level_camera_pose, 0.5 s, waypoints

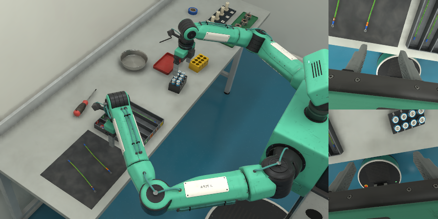R 191 1152 1361, 0 100 0, 54 0 84, 110. L -74 1201 954, 0 100 0, 54 0 84, 60. Camera 1364, 7 73 68, 100 -9 0
R548788590500600500554500584110 L481800488500600500554500584060

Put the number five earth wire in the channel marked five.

done
